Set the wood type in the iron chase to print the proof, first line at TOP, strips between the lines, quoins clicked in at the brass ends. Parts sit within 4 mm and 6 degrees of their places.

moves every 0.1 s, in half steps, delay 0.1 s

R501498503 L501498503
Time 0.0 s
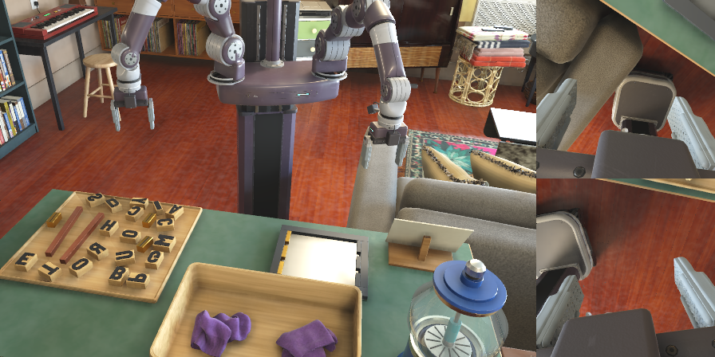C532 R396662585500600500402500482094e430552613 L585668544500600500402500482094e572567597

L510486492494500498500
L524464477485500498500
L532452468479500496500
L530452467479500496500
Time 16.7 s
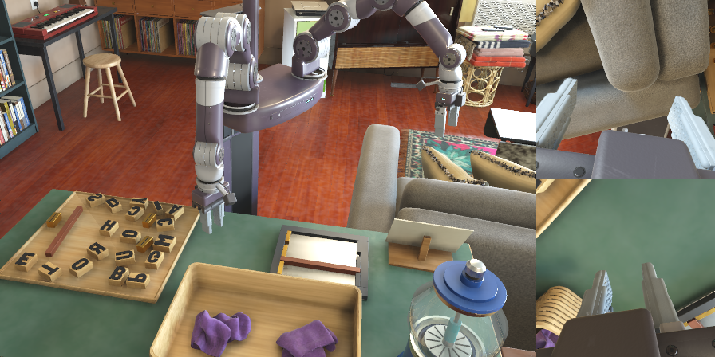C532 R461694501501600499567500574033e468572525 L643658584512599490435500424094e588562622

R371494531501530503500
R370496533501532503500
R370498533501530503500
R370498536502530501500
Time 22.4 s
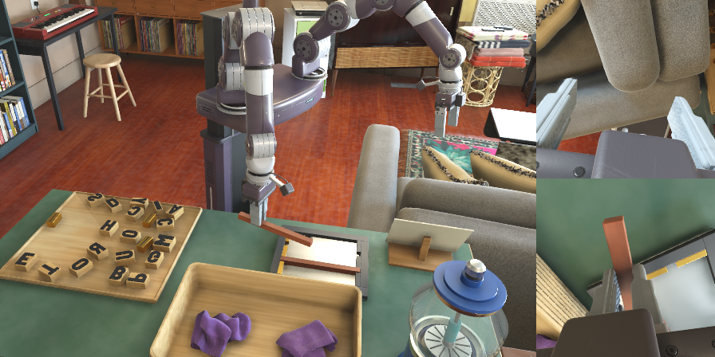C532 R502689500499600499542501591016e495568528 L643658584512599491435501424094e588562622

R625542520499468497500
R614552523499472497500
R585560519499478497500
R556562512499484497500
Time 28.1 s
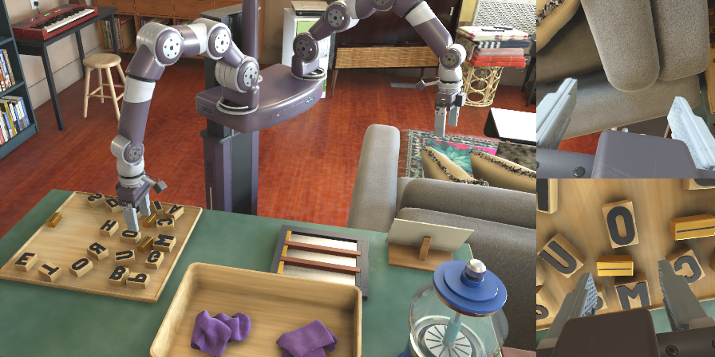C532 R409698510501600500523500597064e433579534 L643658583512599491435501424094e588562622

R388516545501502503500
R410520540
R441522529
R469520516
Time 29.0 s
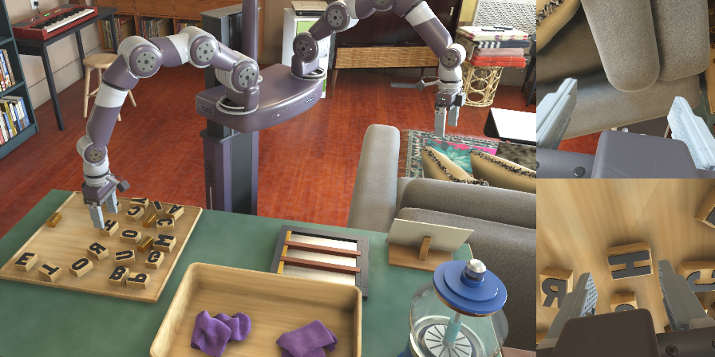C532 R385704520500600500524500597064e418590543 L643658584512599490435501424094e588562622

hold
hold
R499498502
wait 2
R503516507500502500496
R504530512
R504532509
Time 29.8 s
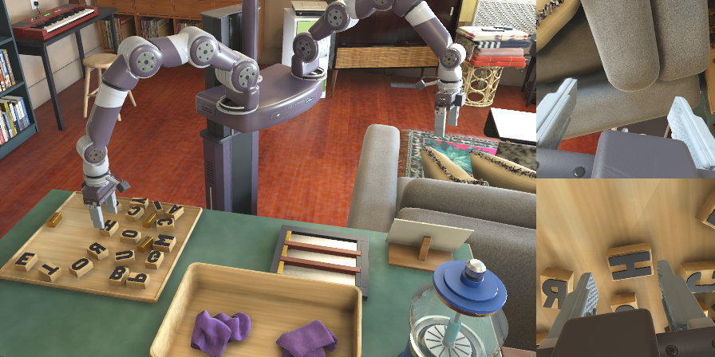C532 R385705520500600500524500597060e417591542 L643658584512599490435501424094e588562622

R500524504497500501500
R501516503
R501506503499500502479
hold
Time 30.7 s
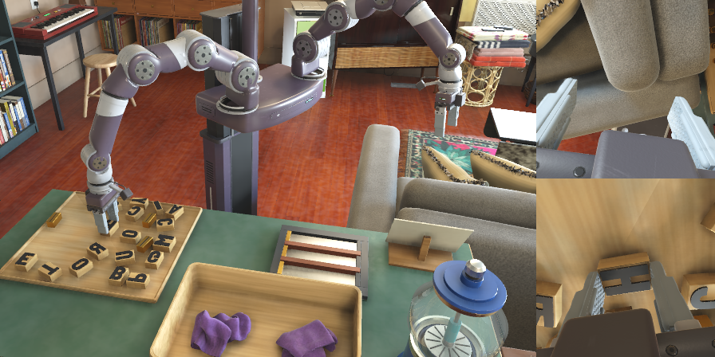C532 R385711521499600500525500597049e416596542 L643658584512599490435501424094e588562622

R521450497
R544454490
R577462480
R605470472
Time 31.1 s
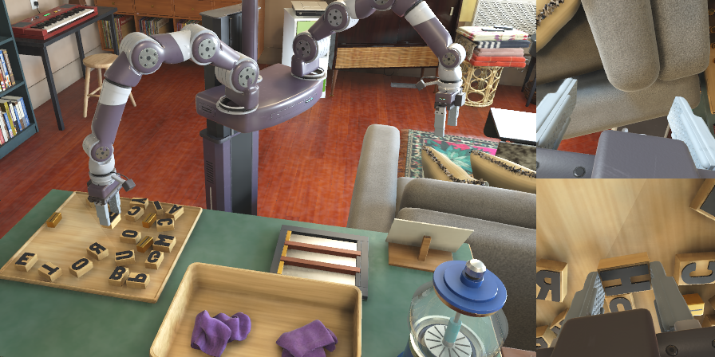C532 R389702520499600499525501597049e420587542 L643658584512599490435501424094e588562622

R622478469499498497500
R627482467
R626486469498498499500
R626490469
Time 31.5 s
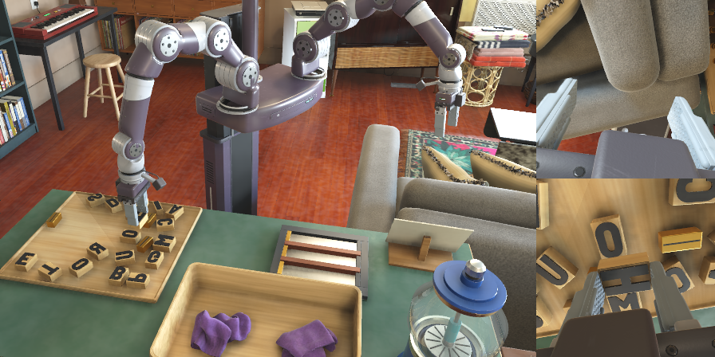C532 R413698513499600499524501597049e434578536 L643658584512599491435501424094e588562622

R627492467
R627492467498498496500
R627492467497498498500
R627494467
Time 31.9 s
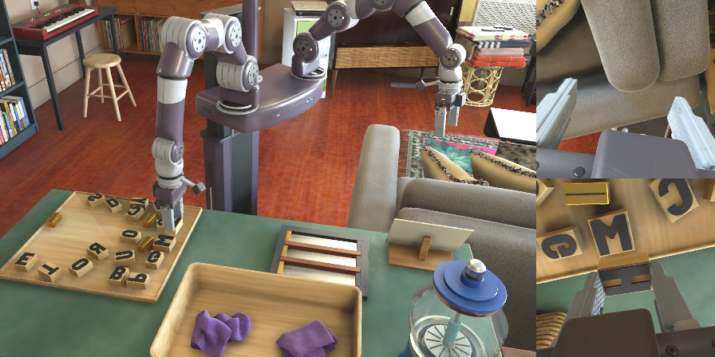C532 R440696506498600498523502597049e451573528 L643658583512599491435501424094e588562622

R626496469
R626498469498498496500
R627498467
R627498467
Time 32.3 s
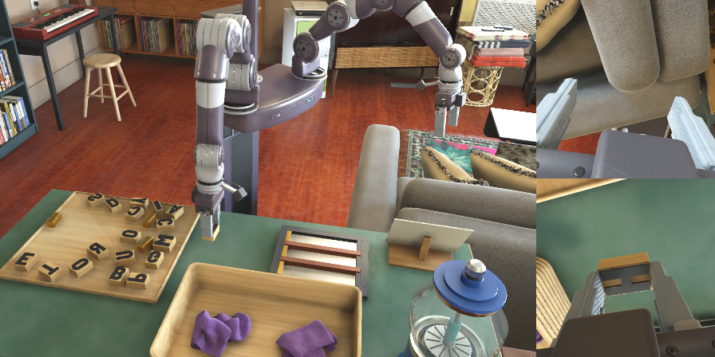C532 R466695499498600497522503597049e470573524 L643658584512599491435501424094e588562622

R627498467498498499500
R627500467
R627502467497498498500
R627502467
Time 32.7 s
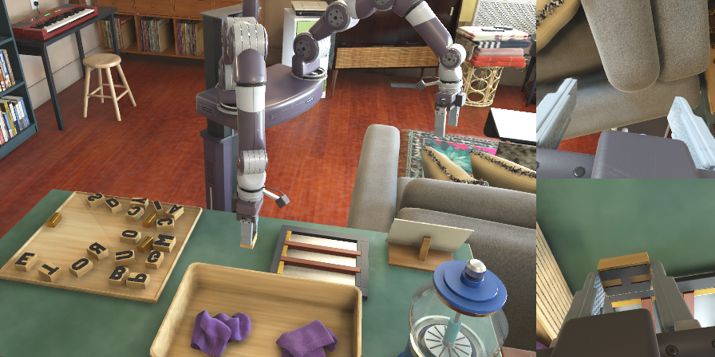C532 R493695491498600497521504598049e489575522 L643658584512599491435501424094e588562622

R627504467
R627504467
R627506467497498498500
R626508466
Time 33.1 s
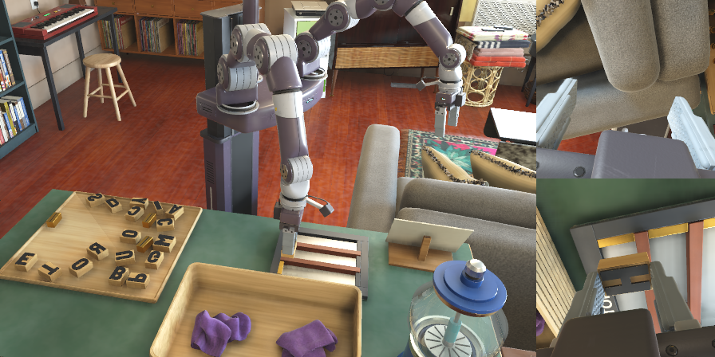C532 R523696483498600496521505598049e509583522 L643658584512599491435501424094e588562622

R625512468
R618516468498498499500
R599520475
R576522482
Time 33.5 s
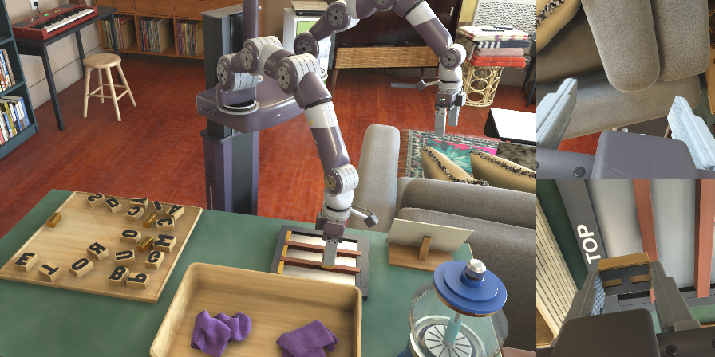C532 R545699477498600495520505598049e519594522 L643658584512599490435501424094e588562622

R544524490
R517522496
R503514499
hold
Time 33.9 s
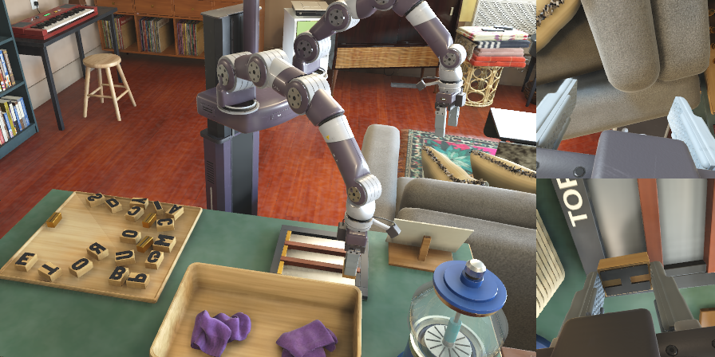C532 R556704474498600495520506598049e524604522 L643658584512599490435501424094e588562622

R499500502498500499500
hold
hold
hold
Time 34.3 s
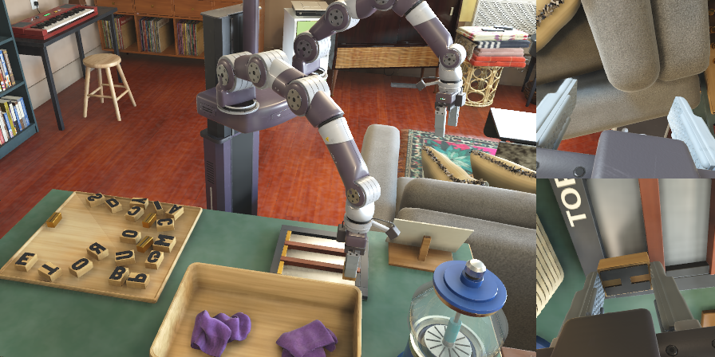C532 R556705474499600494520506598049e524605522 L643658584512599490435500424094e588562622

hold
R496496502
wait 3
R497510501
R497520501501498498500
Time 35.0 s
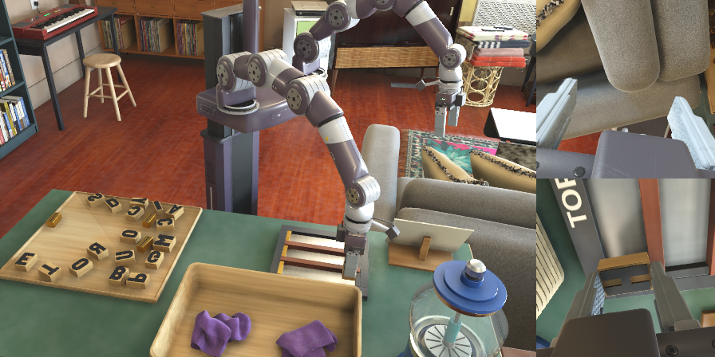C532 R556705474499600494520506598049e524605522 L643658584512599490435500424094e588562622

R498518503
R500508504
R500512504506500499500
R501518503510500499500
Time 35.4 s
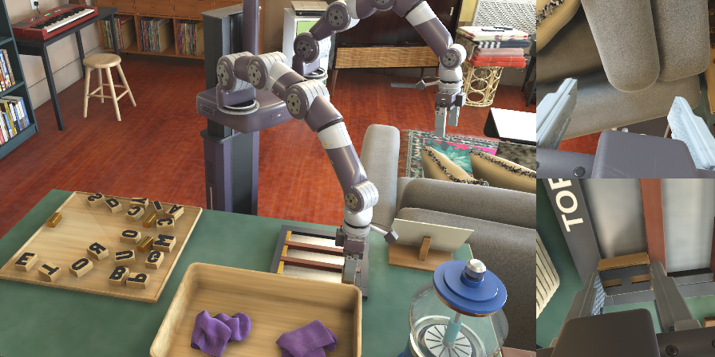C532 R556708474500600494519506598049e524607521 L643658584512599490435501424094e588562622

R501516498508500498500
R503508499
hold
hold
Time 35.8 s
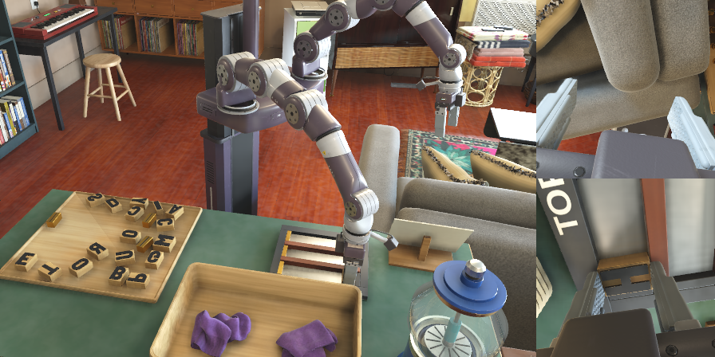C532 R556711474500600500519500598049e523613520 L643658584512599490435501424094e588562622

hold
hold
R499500502500500500510
hold
hold
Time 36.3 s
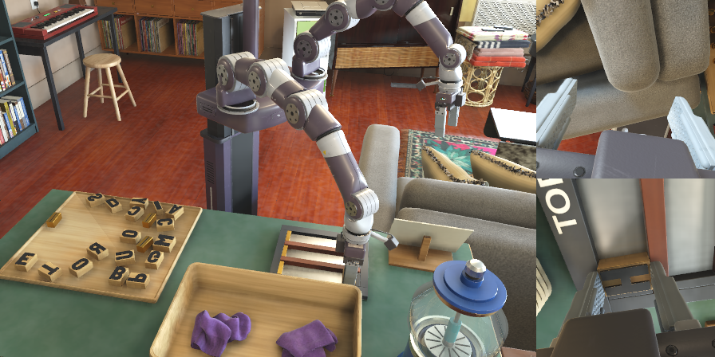C532 R556711474500600499519500598057e523614520 L643658584512599490435500424094e588562622

hold
R499486502
R497466501
R479454503500504500500
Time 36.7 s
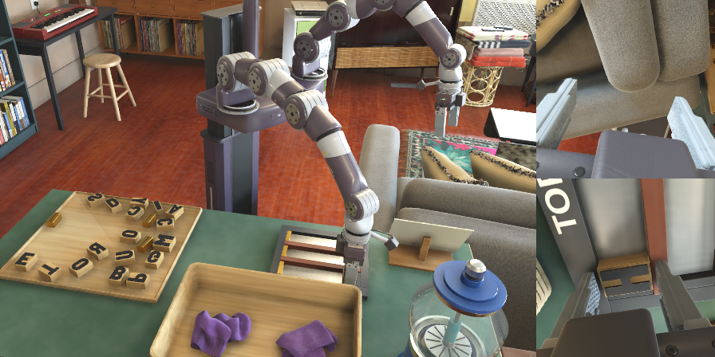C532 R556710474500600499519500598059e523611520 L643658584512599490435501424094e588562622

R447452504500512500500
R413458511500520500500
R384466514502526501500
R371474520502528501500
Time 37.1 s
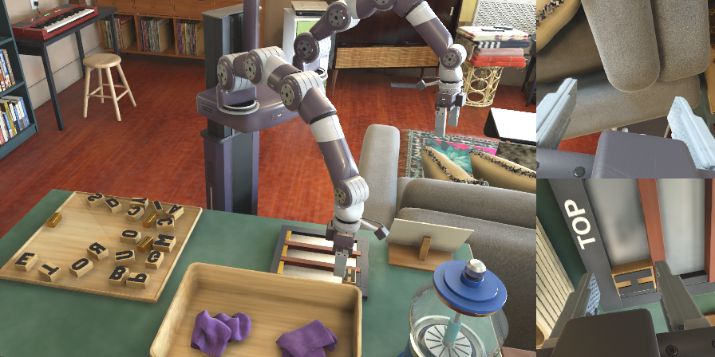C532 R546702474501600499526501596059e518599520 L644658584512599490435500424094e588562622

R368480525502530501500
R366484531502530501500
R367488534501530503500
R369490538501530503500
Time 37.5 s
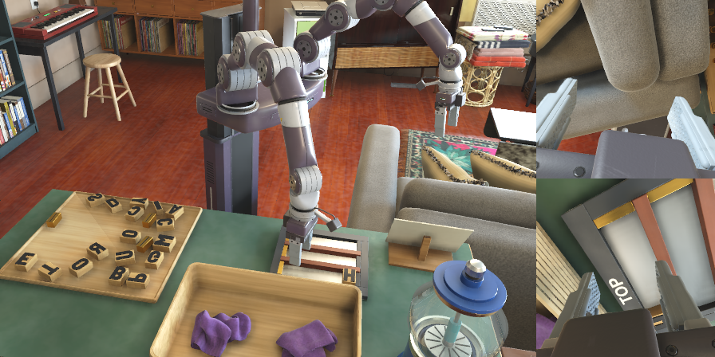C532 R519698479501600499546500589059e503585519 L643658584512599490435500424094e588562622

R369492542502530501500
R370494548502530501500
R372494551503532502500
R375496555502532504500
